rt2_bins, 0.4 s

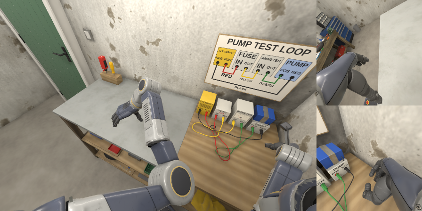R 361 -574 120, 57 -7 -82, -12 -99 0, 9, tips 17 30 106, 18 65 108, 7 43 74, -10 40 65, -22 39 59. L 499 114 196, 0 -1 -100, -3 -100 1, 96, tips 15 12 123, 21 -106 124, 4 -106 125, -13 -107 122, -28 -104 102. Base. Camera 114 -6 686, 70 -4 -72, -6 -100 0

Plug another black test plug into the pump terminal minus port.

0 127 128 128 127 128 129 230 128 128 128 128 128 128 128 128 128 128 128 128 128 128 128 128 128 128 128 128 128 0 128 128 128 128 128 128 128 128 128 128 128 128 128 128 128 128 128 128
